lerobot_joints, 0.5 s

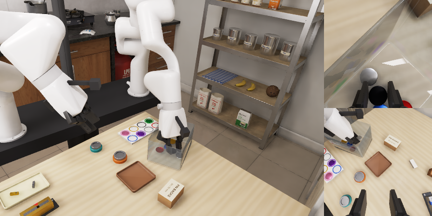R joints -62 54 110 119 121 -52 -164, 490 -175 985, 38 45 -81, 77 -64 0, 37. L joints 42 23 -18 127 17 11 -6, 571 116 796, 33 -10 -94, -29 -96 0, 31. Camera 1045 -420 1399, -61 59 -52, 66 75 7
{"right_j1.pos": -62.2, "right_j2.pos": 53.6, "right_j3.pos": 109.9, "right_j4.pos": 119.3, "right_j5.pos": 121.4, "right_j6.pos": -52.2, "right_j7.pos": -164.0, "right_grip.pos": 42, "left_j1.pos": 42.4, "left_j2.pos": 23.3, "left_j3.pos": -17.6, "left_j4.pos": 127.1, "left_j5.pos": 17.1, "left_j6.pos": 11.4, "left_j7.pos": -5.6, "left_grip.pos": 35}

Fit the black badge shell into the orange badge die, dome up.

{"right_j1.pos": -62.2, "right_j2.pos": 53.6, "right_j3.pos": 109.9, "right_j4.pos": 119.3, "right_j5.pos": 121.4, "right_j6.pos": -52.2, "right_j7.pos": -164.0, "right_grip.pos": 42, "left_j1.pos": 43.4, "left_j2.pos": 21.9, "left_j3.pos": -18.8, "left_j4.pos": 127.2, "left_j5.pos": 16.0, "left_j6.pos": 12.7, "left_j7.pos": -4.7, "left_grip.pos": 31}
